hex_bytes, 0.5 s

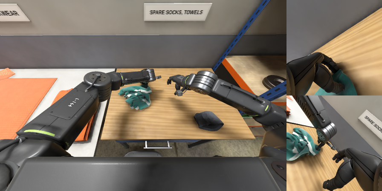R 165 420 345, -5 99 13, -34 -14 93, 61, tips 12 2 104, 20 76 106, 6 76 105, -9 34 56, -18 33 50. L 9 570 506, 1 100 -1, 40 -1 -92, 35, tips 13 -6 104, 20 -53 106, 6 -54 106, -8 -34 56, -18 -33 50. Base. Head 0 55. Camera 1403, 0 82 57, 100 0 0

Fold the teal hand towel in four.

8008008008008008003F280080080080080080080080080080080080080080080080A8487EF800800800FFF81E6517BA7E68737D17F785E7C18008017D58097FF7D4800800800800800
